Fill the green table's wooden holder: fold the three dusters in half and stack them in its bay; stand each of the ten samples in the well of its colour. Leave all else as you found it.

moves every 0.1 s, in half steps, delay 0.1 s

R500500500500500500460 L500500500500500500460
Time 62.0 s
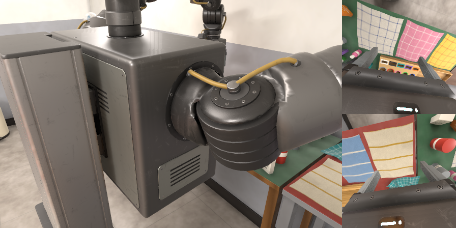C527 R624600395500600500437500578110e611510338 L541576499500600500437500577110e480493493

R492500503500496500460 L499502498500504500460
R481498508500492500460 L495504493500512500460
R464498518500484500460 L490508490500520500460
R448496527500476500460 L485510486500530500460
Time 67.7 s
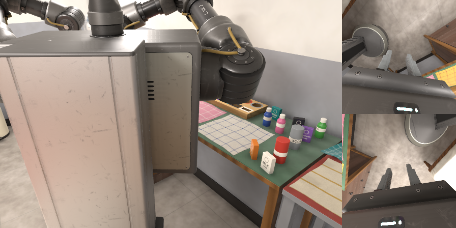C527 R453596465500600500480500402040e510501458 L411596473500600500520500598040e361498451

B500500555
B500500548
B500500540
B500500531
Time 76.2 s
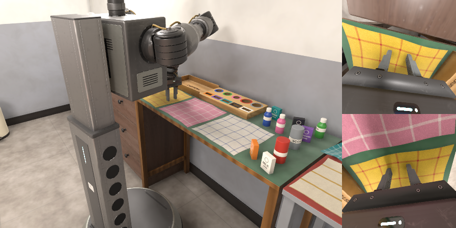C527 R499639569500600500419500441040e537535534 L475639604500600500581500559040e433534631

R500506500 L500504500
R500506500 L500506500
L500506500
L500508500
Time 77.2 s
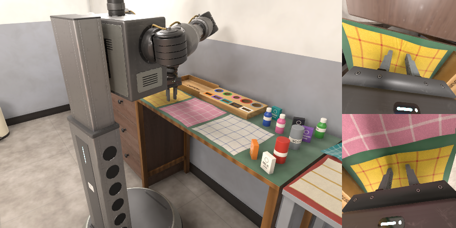C527 R499639569500600500419500441035e537536534 L475639604500600500581500559035e433535631

hold
R502504499500500500494 L500506500500500500495
hold
R503506500500500500495 L500506500500498500494
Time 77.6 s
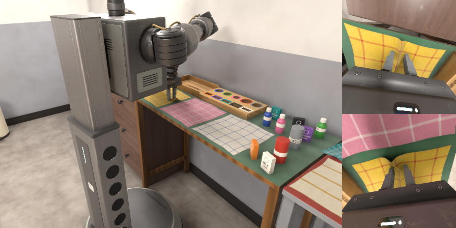C527 R499639569500600501419500441025e537536534 L475639604500600500581500558026e433535631

hold
R501506502499500498495 L500504500500500500495
hold
R500504500500500500494 L501506502500500500495
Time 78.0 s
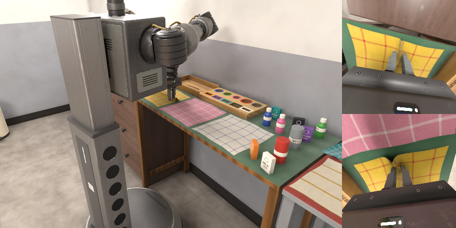C527 R499639569500600500419500441016e537536534 L475639604500600500581500559015e433535631

hold
R503506500500500500497 L501506502500500500497
hold
R503506500500500500503 L500506500500500500497
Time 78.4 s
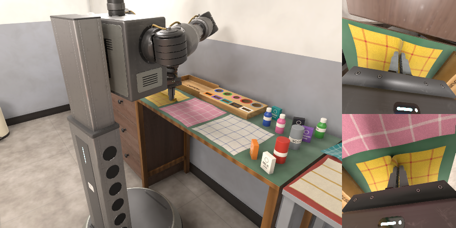C527 R499639569500600500419500441004e537536534 L475639604500600500581500559006e433535631

hold
R503506500500500500495
hold
hold
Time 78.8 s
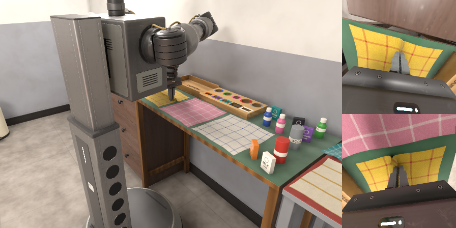C527 R499639569500600501419500441002e537536534 L475639604500600500581500559002e433535631

hold
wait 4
R503494500 L501494502
R503484500 L501484502
R500466500 L500466503
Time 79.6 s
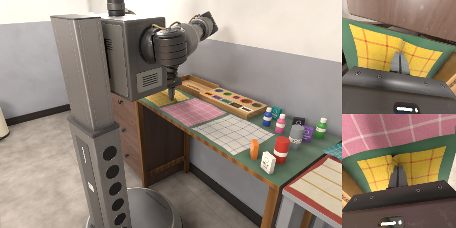C527 R499639569500600501419500441002e537536534 L475639604500600500581500559002e433535631

R499452498498500501500 L498452501
R499444498 L500442500499500498500
R502442499 L500442500
R503442500 L501442502
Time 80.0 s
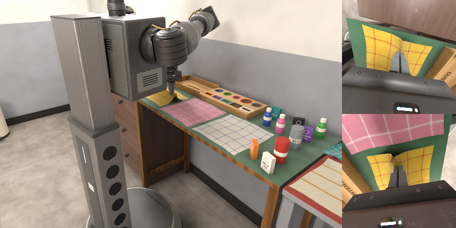C527 R499629569500600500419500441002e538530533 L475629604501600500581500559002e431529631

R504438502 L501438502
R506436501e499448488 L501436502e490446490
R506434501 L503434500e492448489
R507436503 L503436500
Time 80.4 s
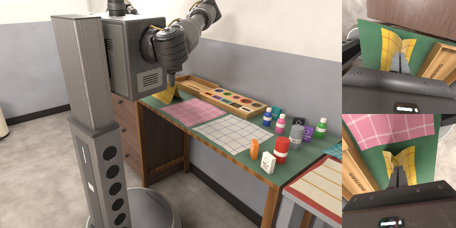C527 R500616569500600500419500441002e539518530 L476616604501600500581500559002e427518629

R512440506 L507438503
R522442514500500497500 L514442510
R531446520502500496500 L527446517502500499500
R545448529504500495500 L543448529505500497500
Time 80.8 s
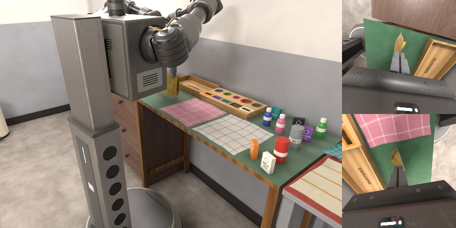C527 R503606571500600500419501441002e539512528 L477606605501600500581500559002e426512628

R559454534504500492500 L558452537507500493500
R568464540507500490500 L567464543507500490500e524478485
R569476542507500490500 L569476545509500489500
R570488543508500487500 L569488545509500489500
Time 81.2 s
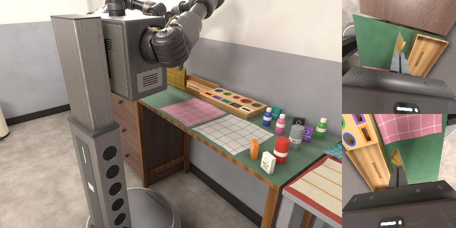C527 R514597578505600504419507441002e540507525 L488597612506600503581494559002e428507626

R570494543510500486500e493494500 L570494543511500487500
R570498543511500485500e494496502 L571498545511500485500
R572498542513500484500 L571498545513500484500
R569498542513500484500 L570498543513500484500
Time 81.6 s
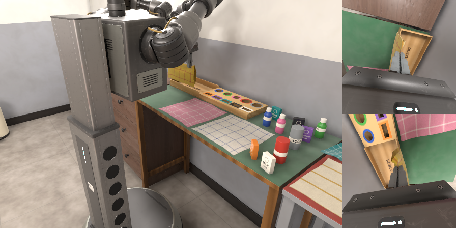C527 R527596586514599510420517442002e539505525 L502596621514599509580483558002e435507624

R568502540512500482500 L566502541513500484500
R565504540512500482500 L563504541514500482500
R561508540513500481500 L561508540514500482500e520514498
R558512537514500482500e507528507 L557512538513498481500
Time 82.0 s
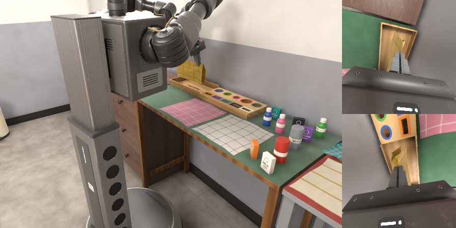C527 R542596595526595518423532444002e538508527 L516596629526595518577468556002e441510623

R554514535514500482500e509532509 L554514535513500481500
R545514529511500485500 L544514530513500484500
R533512523510500486500 L532512524511500487500
R515508511 L516508513
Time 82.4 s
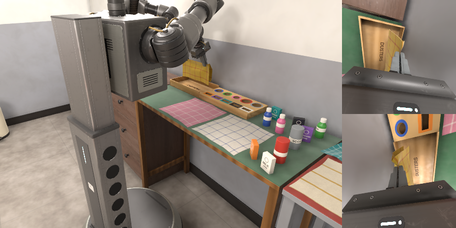C527 R550598600534591525427542447002e539512528 L525598635535590525573457553002e443513623

hold
R502500499
R502500499
hold
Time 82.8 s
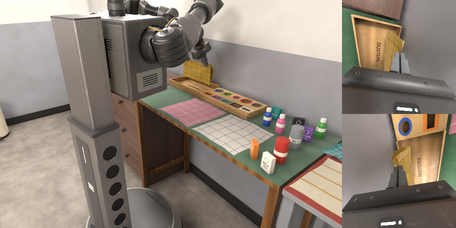C527 R551599601536589526428545447002e539513528 L526599636537589526572455552002e444515623

hold
hold
hold
hold
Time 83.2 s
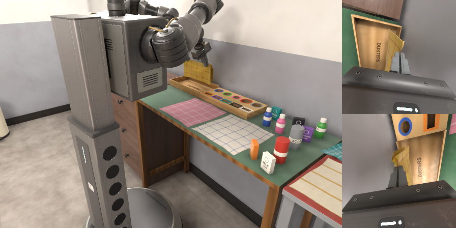C527 R551599601536589526428545447002e539513528 L526599636537589526572455553002e444515623

hold
hold
hold
hold
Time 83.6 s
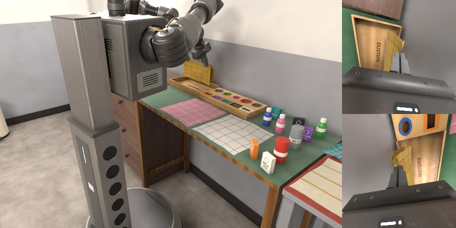C527 R551599601536589526428545447002e539513528 L526599636537589526572455553002e444515623

hold
hold
hold
hold
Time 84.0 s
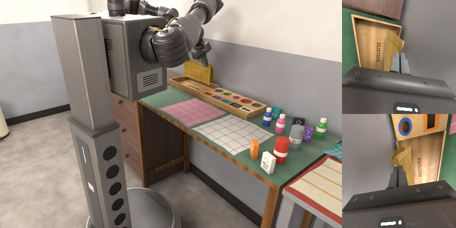C527 R551599601536589526428545447002e539513528 L526599636537589526572455553002e444515623

hold
hold
hold
hold
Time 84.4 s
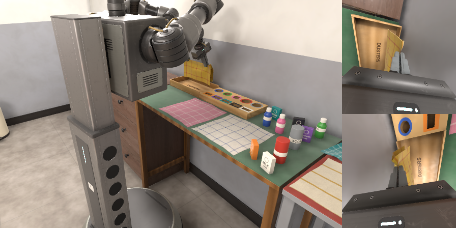C527 R551599601536589526428545447002e539513528 L526599636537589526572455553002e444515623

hold
hold
R504504502502500499500 L502504503502500499500
R508508504 L507508507
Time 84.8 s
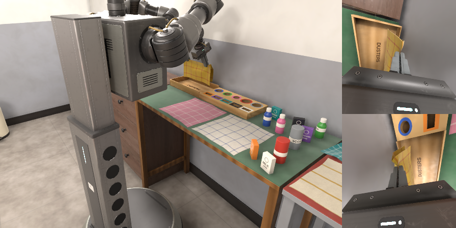C527 R551599601536589526428545447002e539513528 L526599636537589526572455553002e444515623

R514514510502500499500e508524504 L515516511502498499500
R518518512502502496500e506530505 L519518513503498498500
R522522514 L520522515
R520522515 L519522516
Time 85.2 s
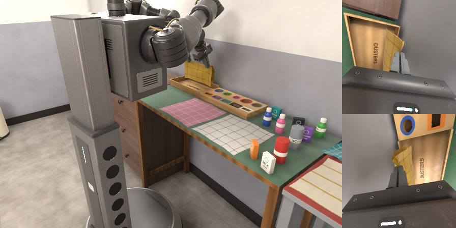C527 R554602603538588527428547448002e540517529 L529602638538588528571453552002e446517623

R520522515 L519522516
R519522513 L518522514
R512524506500500500500e507530503 L510524507
R500524497e511530502 L500524500500500500500
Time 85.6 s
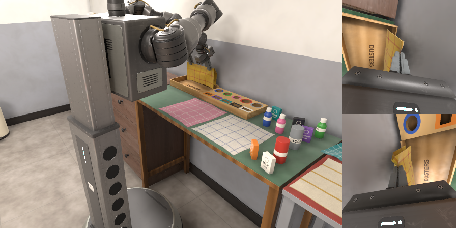C527 R558607606538588527428547448002e540524531 L533607641538588528571453552002e450522622

R489524488498500501500e516530498 L489522491498500501500
R481522484498500504500e517522496 L480522485498500504500
R478522483e514516495 L477522485
R480524485497500502500e506516498 L478524486500500503500
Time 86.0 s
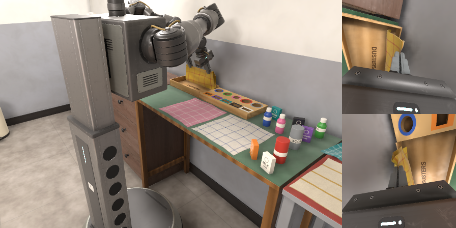C527 R556611604537589527428545448002e542528530 L531611639537589527572455553002e449524623

R481524484497500502500e506514498 L480524485498500504500
R481524484e504512499 L480524485
R481524484498500504500e504508499 L480524485498500504500
R481524484e503510500 L481524487498500504500
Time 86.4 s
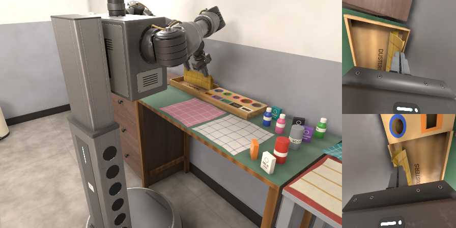C527 R552616602535590525427543447002e544530530 L527616636535590526573457553002e448525624

R481524487498500504500 L481524487
R482526486497500502500 L481526487498500504500
R482526486497500502500 L481526487498500504500
R482526486497500502500 L481526487496500505500
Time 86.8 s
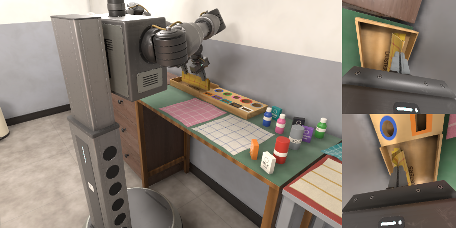C527 R548621599533591524426541446002e544533530 L523621633533591524574459554002e447528625

R482524486496500505500 L481526487
R482524486496500505500 L482526488498500504500
R482524486 L484526487498500504500e498506501
R482526486498500504500 L484524487496500505500
